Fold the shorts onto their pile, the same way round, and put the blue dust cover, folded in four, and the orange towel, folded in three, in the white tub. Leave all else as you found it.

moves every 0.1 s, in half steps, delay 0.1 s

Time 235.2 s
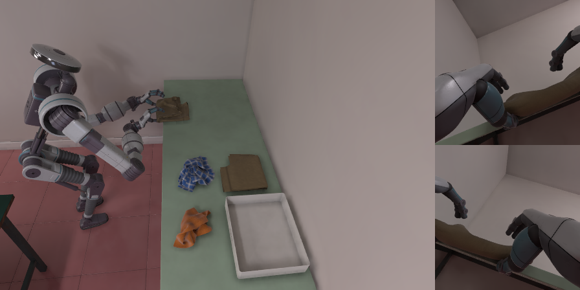C543 R414837682587523543524403502074t522509653i529603654m506604654e389840547 L408835729596524489475597497074t522490653i530394655m506396655e255868680

R497496499t500504500i500498500m500497500 L497496499i500503500m500503500e496500502
Rt500504500 Lt500496500i500504500e498500501
R500498500t500502500i500498500 L500498500t500496500i500502500m500502500
R500498500t499500500i500499500 L500498500t500501500i500500499m500500499
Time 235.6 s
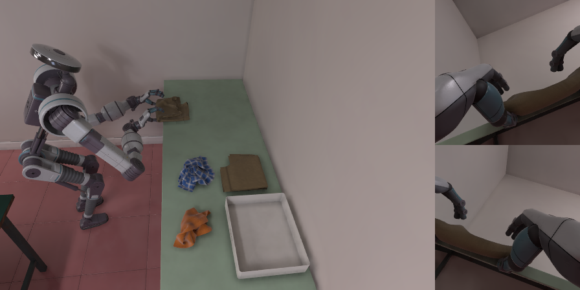C543 R413836682587523543524403502067t522514653i529601654m506601655e389840546 L408834728596524489475597497067t521486653i530399655m506400655e254867681

Rt499500500 Lt500500499i500501500m500501500
Rt500505500i500497500m500498500 Lt500499500i500501500m500499500
Rt500502500i501500500m499500500
Rt500503500i500498500m500499500 Lt500498500
Rt500499500i500502500m500501500
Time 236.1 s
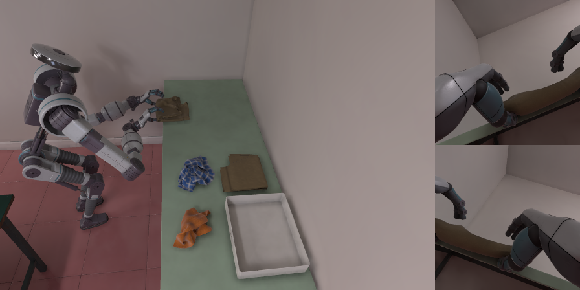C543 R413836682587523543524403502063t522516653i530599655m506600655e389840546 L408834728596524489475597497065t522485653i529399655m506399654e254867681

Ri500501500
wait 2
R500494500 L500494500t500497500i500503500m500503500
R500488500t500505500i500497500m500498500 L500488500t500495500m500501500
R500488500499498498500t500501500i500499500 L500486500t500499500i500501500m500501500
R500490500t500504500i500496500m500495500e510490497 L500488500501500497500t500497500i500503500m500503500
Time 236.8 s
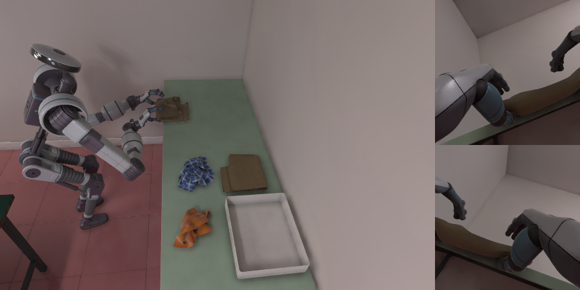C543 R413834682587523543524403502063t522516653i530599655m506600655e390839546 L408833728596524489475597497061t522483653i529402655m506401654e254867681

R502490499t500505500i500495500m500495500 L502492499t500496500i500505500m500505500
R502492499i500495500m500495500 L502494499i500505500m500505500
R502496499t500504500i500495500m500495500 L503494501t500496500i500505500m500505500
R503496501t499504500i500495500m500495500 L503494501t499496500i500505500m500505500
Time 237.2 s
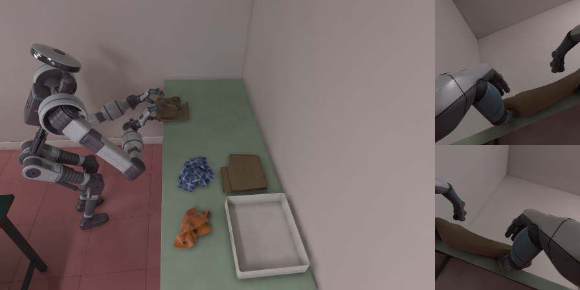C543 R414832682587522544523403503053t522521654i530594655m506594655e391838546 L408831728597523489477597497053t522479653i529406655m506405654e255867681

R504496500t499504500i500495500m500495500 L503494501i500505500m500505500
R504496500t500505500i500495500m500495500 L504496500t500496500i500505500m500505500
R504496500t500505500i500496500 L504498500t500496500m500504500
Rt500505500 L503498501t500496500
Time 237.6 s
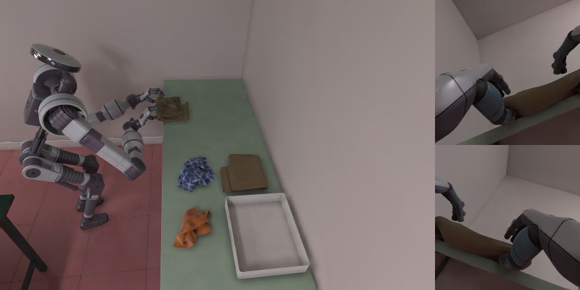C543 R414832682587522544523403503043t521525654i530588655m506588655e391838546 L408830729597523489477597497043t521476653i529412655m506412654e255867682

Rt500505499i500497500m500498500 Lt500496500
Rt500509498i500494499m500496499 Lt500496499i500504499m500501500
Rt500503500i500499500m500498500 Lt500492498i500508498m500503499
Ri501500500 Lt500498500i500502500m500503500
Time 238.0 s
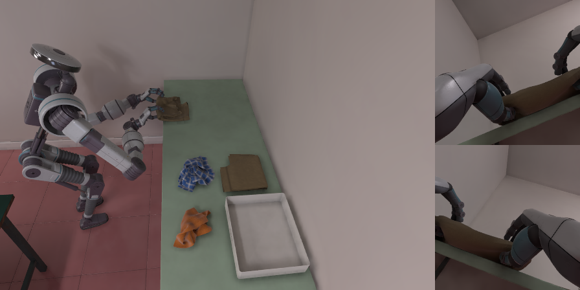C543 R415831682587522544523403503032t522531653i530583654m506584654e391837546 L409830729597523489477597497036t522471653i529415655m506414654e256867682

Rt500504500i500498500m500499500 Lm499500500
Rt500501500i500501500m500499500 Lt500493499i500503499m500502499
Rt499501500i500501500 Lt500499500i501499500m500501500
Rt499499500 Lt500498500i500501500
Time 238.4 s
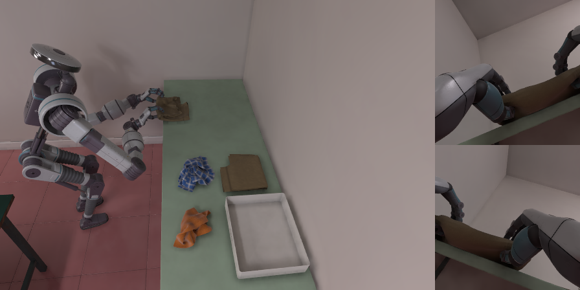C543 R415831682587522544523403503028t522534653i530582654m506583654e391838546 L409830729597523489477597497029t522467653i529419654m505416654e256867682

Rt499502500i500499500m500499500 Lt500494499i500504500m500502500
R500502500i499500500 L500502500t500499501i500501501m500501501
Rt500507499i500497500m500498500 Lt500498500i501500500m500501500
Rt500501500i500498500 Lt500494499i500503499m500503499
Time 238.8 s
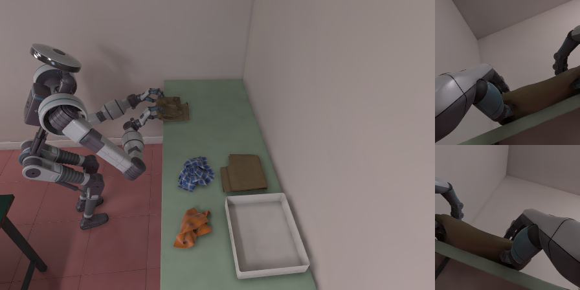C543 R415831682587522544523403503028t521534653i530583654m506582654e391838546 L409830729597523489477597497022t522463652i530422654m506418654e256867682

Rt500504499 Lt501487497i500508498m500505499
Rt501510498i500495499m500497499 L500502500t501485496i499510498m500506499
R500502500t501517495i500491497m500495498 Lt501486495i500509497m500506498
R500504500t502521493i500487496m500493497 L499504498t501487495i500509497m500506498
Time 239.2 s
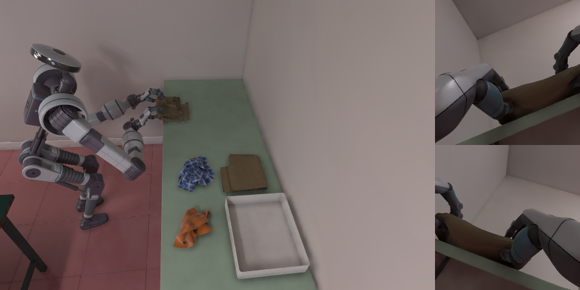C543 R415832682587522544523403503020t522539653i530580654m506580654e391838546 L409830729597523489477597497008t523454651i530427653m506423653e256867682

R499506498t501517494i500490497m500494498 L499504498t501487496i500509497
R497506499m500495499 L498506501t501486495i500510497m500504499
R497506499i499492497 L498506501t501485495
R498506501t501515495i499491497m500496499 L498506501t501485495i499511496m501505499e495500503
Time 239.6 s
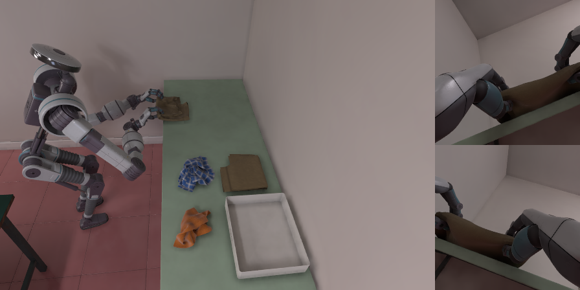C543 R415833682587522544523403503005t523549650i530574652m506575652e391838546 L409831729597523489477597497004t523452650i530428653m506427652e256867681

R497506499i500490497m500496499 L498506501i499512496
R497508499m501495499 L498508501t501484494
R497508499t501515494i500489497 L499510498i500513496m500505498
Rt501516494m500494498
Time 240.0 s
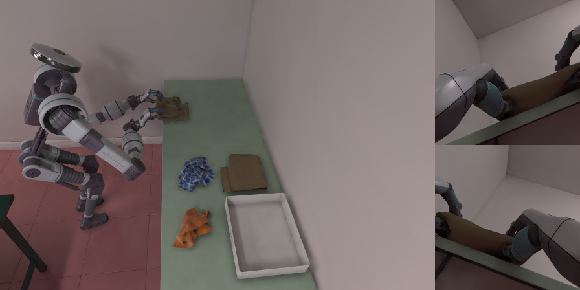C543 R414834682587522544523403503004t523549651i530574653m506574653e390839546 L408833729597523489477597497004t523452651i530428653m506428653e255867681

Ri499488496 Lt501483494
R500500500t501517494
Lm500505499
Li499514495
Ri500488496
Lt501482493m500506498
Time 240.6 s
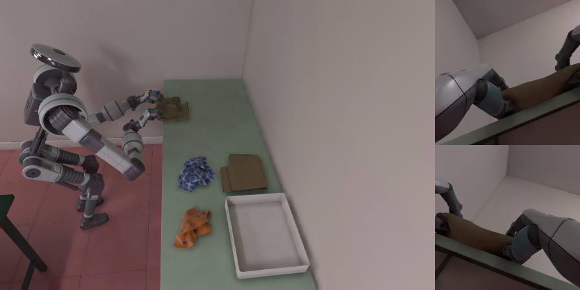C543 R414835682587522544523403503004t523549651i529574653m505573653e390839546 L408833729597523489477597497003t523452651i529429654m506429653e255867681

hold
Rm501494498 Lt501481493i500514495
hold
Rt501518493
Ri500487496 Li500515495
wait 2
R503492501499500503500 L500492500499500503500t501480493m501506498
R503482501499500507500e510492502 L502482499499500507500
R504470503498500510500 L504470498498500510500i499515494
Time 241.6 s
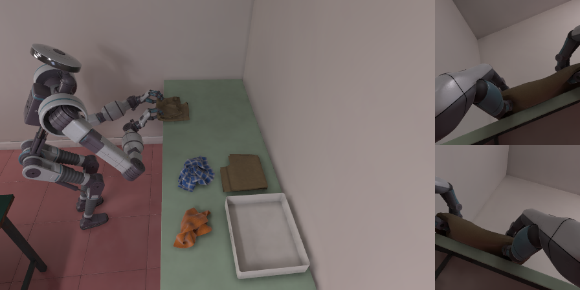C543 R414835682587523544524403503004t523548651i530573654m506573653e390839546 L408833729597524489476597497003t523453652i530429654m506429654e255867681

R506462504497500513500m500494498 L506462499499500512500t501479492m500507497
R508454503498500514500 L509456500498500514500
R508452503499500516500t501519493e513486504 L509454500497500517500
R507456501498500514500 L506458499498500514500
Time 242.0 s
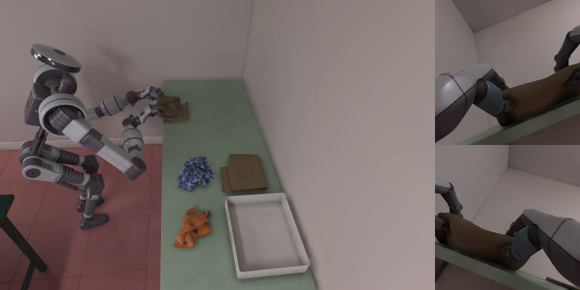C543 R415827682584531543533406504004t523548651i530573654m506572653e392837546 L410826729594532489467594496003t523453652i530429654m506430654e249861697

R507460501497500513500 L506460499499500512500
R509466500497500513500 L510464497499502512500
R509468500499500512500i499487496m500494498 L510466497499502512500
R507470501499500512500e512490510 L507472501498500510500
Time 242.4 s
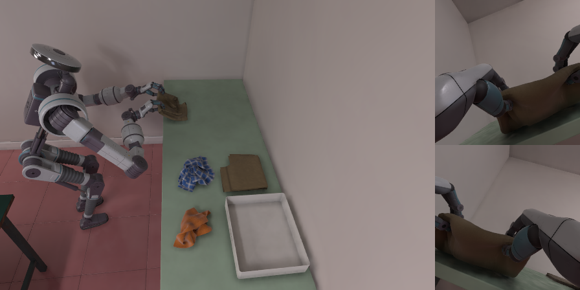C543 R417819683581541543542410506004t523548652i530573654m506572653e395835547 L412817728590541489458591495003t523453652i530429654m506430654e242843726

R507472501498500510500t501520492i500487495e512488510 L505474502498500510500
R509470500500500509500i500486495m501494497e512488510 L505472502499500512500
R509470500498500510500 L506470504499500512500
R509468500499500512500 L507472505499500512500
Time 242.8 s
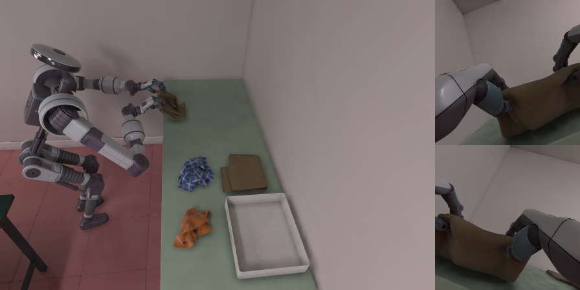C543 R419813683577547543549413506004t523547652i530572654m506572653e397832549 L413811728587548488451587494003t523453652i530429654m506430654e241814751

R510468502499500512500m500494498 L509472504498500514500
R510468502499500512500 L509470504498500514500
R510468502499500512500e513484513 L510468502499500512500
R512468501499500512500t502521492e516482514 L510468502499502512500
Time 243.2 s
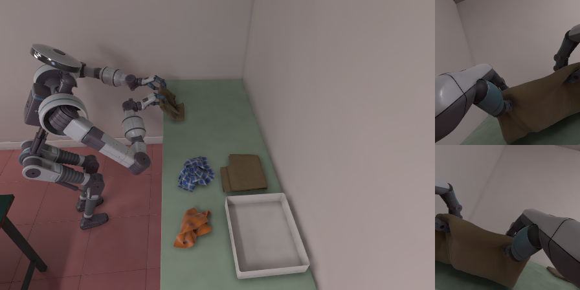C543 R421807683573554542557418507004t523547652i530572654m506571654e399831552 L415805729582555488444582492003t523453652i530429654m506430654e245792762

R512468501497500513500e513484513 L511468504500502513500e520434521
R512468501497500513500e512486514 L513468503498500514500
R509470500498500510500 L511472499499500512500e520432517
R509478500499500507500 L507478501500500509500e516434514
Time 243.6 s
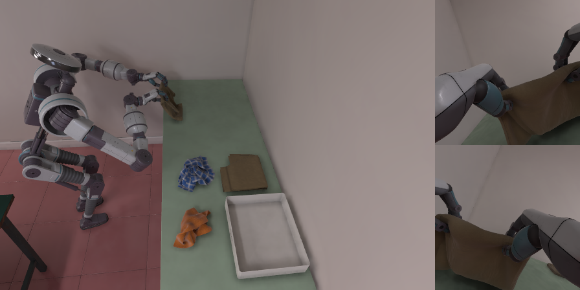C543 R423800684567561541564424508004t523547652i530572654m506571654e402827555 L418799729577562487436577492003t523453652i530429654m506430654e249778767

R504486500 L504488503e509454509
L501494502
hold
hold
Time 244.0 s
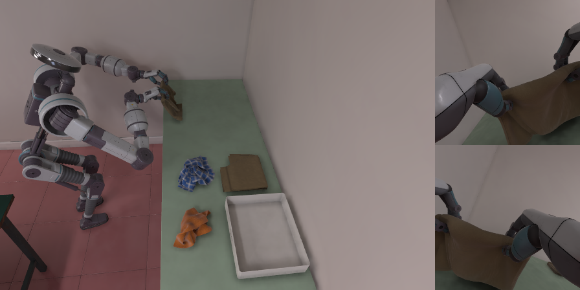C543 R424797684565564541567426509004t523547652i530572654m506571654e403826556 L419796730575565487434574492003t523453652i530429654m506430654e252769768

hold
hold
hold
hold
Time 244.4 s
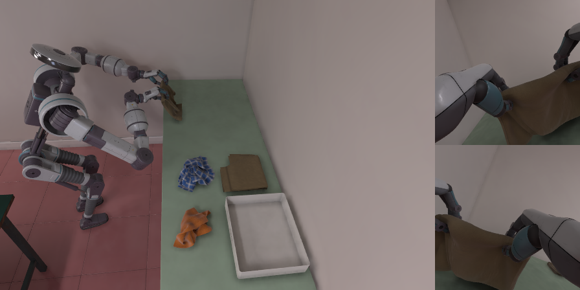C543 R424797684566563541567426509004t523547652i530572654m506571654e403826556 L419796729575565487433574492003t523453652i530429654m506430654e252769768

hold
hold
hold
hold
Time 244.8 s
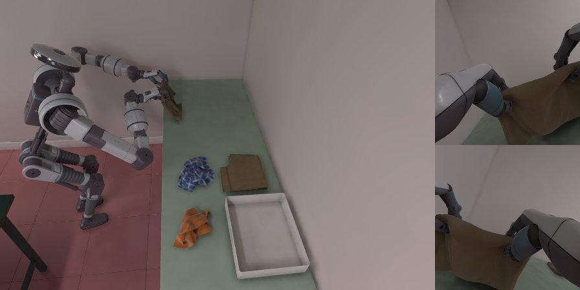C543 R424797684566563541566426509004t523547652i530572654m506571654e403826556 L419796729575565487434574492003t523453652i530429654m506430654e252769768

hold
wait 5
R500496500 L500496500500504500500
R503492501 L503492501500508500500
R504486500 L506486504499512498500
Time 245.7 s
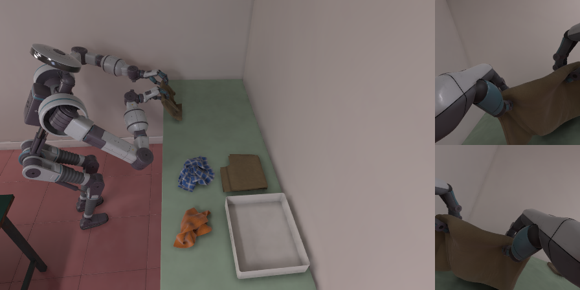C543 R424797684566563541566426509004t523547652i530572654m506571654e403826556 L419796729574565485433574493003t523453652i530429654m506430654e252769768

R504484500 L508482503499516498500e505492502
R504480500501500497500 L508478503499518498500e507494501
R504476500 L508474503499520498500
R504474498 L508476503499522498500
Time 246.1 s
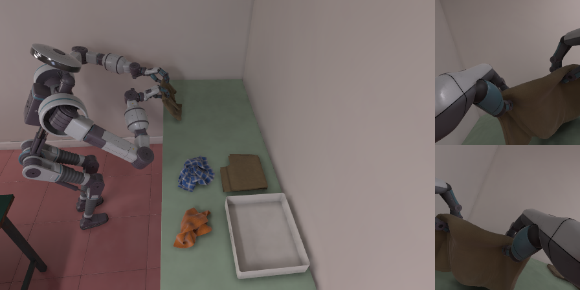C543 R426793684566563541566425508004t523547652i530572654m506571654e404824557 L420791729573564476434575501003t523453652i530429654m506430654e253768769

R504474500501500497500 L508474503499522498500i499516494e512530496
R506472499 L507472501499522498500
R506472499e512484505 L507474501499522498500
R506472499499500498500e513482504 L507470501499522498500e523536493
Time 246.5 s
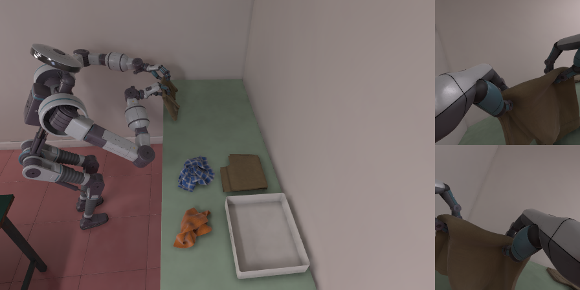C543 R427787684567562541565424508004t523547652i530572654m506571654e405822558 L422786729568564465436576512003t523453652i529429654m506430654e256773768

R506472499e512484505 L507470501499520498500e526534494
R508470498500500504500e512484510 L506470499500512504500e524504499
R507466496500498513500 L505464497502506513500e521472505
R508462494498498519500 L506460495505502518500e514442511
